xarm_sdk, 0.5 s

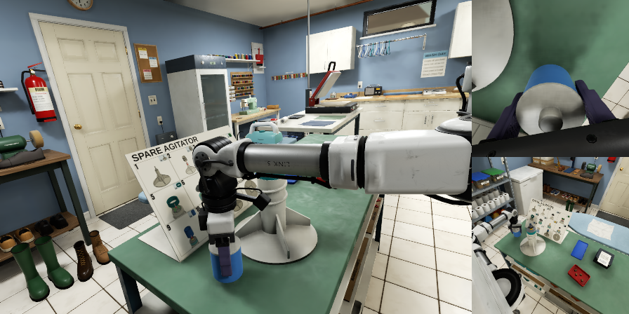R 523 522 60, 0 0 -100, -83 55 0, 67. Base. Camera 155 719 403, 80 -53 -29, -57 -81 -9
arm.set_servo_cartesian([523.1, 522.0, 60.4, 179.9, 0.2, -123.6])
arm.set_gripper_position(514)
base.move(0.0, 0.0, 0.0)

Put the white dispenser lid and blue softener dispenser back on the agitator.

arm.set_servo_cartesian([522.9, 521.5, 191.1, 179.9, 0.2, -123.5])
arm.set_gripper_position(437)
base.move(-0.1, 0.1, 0.0)
